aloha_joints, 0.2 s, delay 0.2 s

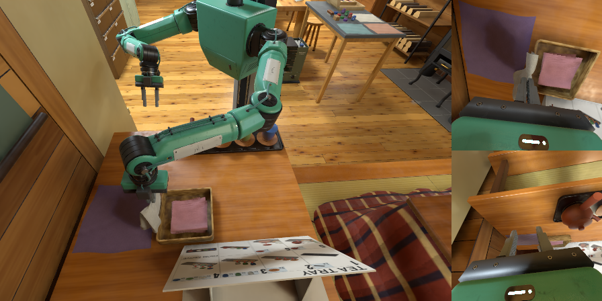R joints 71 35 -74 121 -123 75 31, 546 -25 151, 41 39 -82, -77 63 -9, 41. L joints 85 36 -77 51 83 -89 -115, 789 385 151, 9 -7 -99, -77 63 -12, 3. Torso joints 528. Base. Camera 837 745 725, -46 -45 -76, -72 69 2
[1.479, 0.635, -1.344, 0.898, 1.453, -1.549, -2.006, 0.03, 1.231, 0.614, -1.287, 2.118, -2.150, 1.306, 0.537, 0.37, 0.528, 0.000, 0.000, 0.000]

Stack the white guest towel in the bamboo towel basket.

[1.426, 0.787, -1.299, 1.091, 1.477, -1.503, -1.970, 0.04, 1.231, 0.614, -1.287, 2.117, -2.151, 1.305, 0.536, 0.37, 0.528, 0.000, 0.000, 0.000]
